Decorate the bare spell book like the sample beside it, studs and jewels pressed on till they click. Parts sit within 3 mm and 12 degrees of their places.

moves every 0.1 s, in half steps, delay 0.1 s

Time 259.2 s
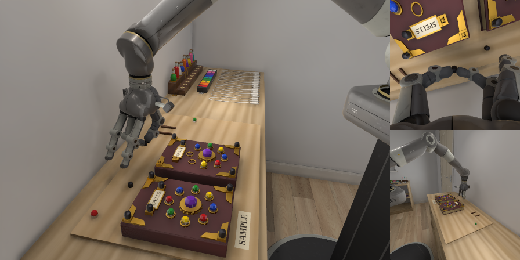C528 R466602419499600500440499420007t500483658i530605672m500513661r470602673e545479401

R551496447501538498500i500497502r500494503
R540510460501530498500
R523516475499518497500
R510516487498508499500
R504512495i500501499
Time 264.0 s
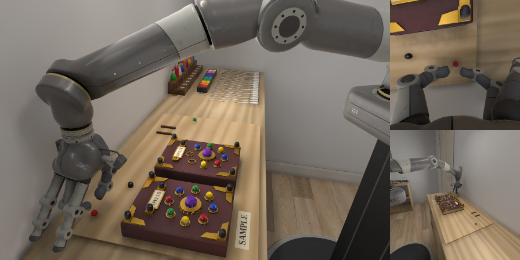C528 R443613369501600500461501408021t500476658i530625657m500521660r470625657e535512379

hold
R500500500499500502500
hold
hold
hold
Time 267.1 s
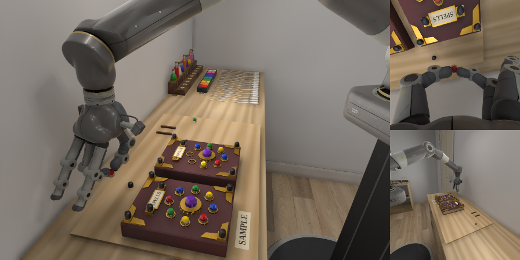C528 R454596379499600499448499415008t500482658i530614666m500513660r470617664e543488382

R553480551501552498500t500508496i500504497m500488494r500498501e532448500
R549488550501556498500m500487493r500498501e529458498
R548492547501558498500e525466497
R545496544501560498500t500509495i500502498m500486492r500497502e524472494
R545498544500560500500t500510494m500485491e520478493
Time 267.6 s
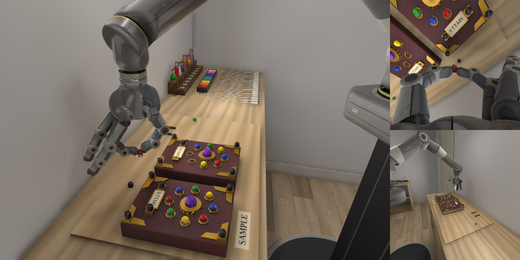C528 R468592393499600500412499453007t500482658i530616664m500513661r470612666e552473381

R544500541500560500500
R541502538501562498500t500511494i500502499m500483491r500498502
R537506536501562498500
R535506535500562500500t500512493i500502498m500482489r500497502
R537506536500562500500m500481488r500498501
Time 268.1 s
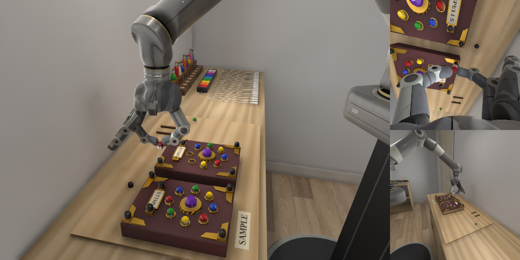C528 R479593404499600500401499512007t500482659i530615665m500513661r470610668e557468379

R536506534500564500500i500498501
R533510530501564498500t500513492i500495503m500480487r500498501
R531510530501564498500i500494504r500497501e502506479
R529512529500564500500t500514491i500493504m500479486r500497502e500508478
R530512527500566500500i500494504m500478485r500498501
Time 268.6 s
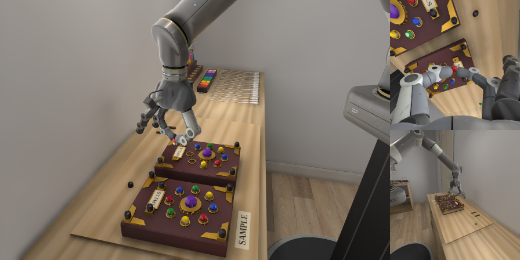C528 R489595413500600500426500567007t500482659i530610668m500513661r470606671e559467376

R528512526500566500500
R526512526500564500500t500515490i500496502m500477484r500498501
R523514524500562500500
R522516521500560500500t500516490i500497501m500475483r500498501
R518518516500550500500
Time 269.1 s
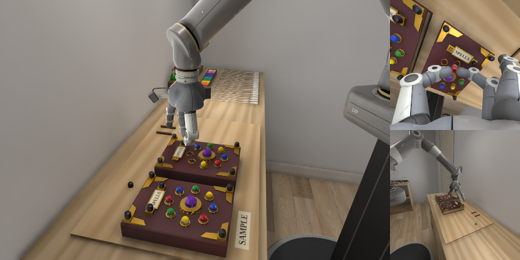C528 R496598420499600500480500598007t500482659i530603672m500513661r470604672e559470371

R515520512501536498500t500517489i500498501m500474482r500497502
R510522508503520499500
R505522504t500518488i500498501m500473481r500497502
R502514501500500500500
R499506502t500519487i500497501m500472480r500497501
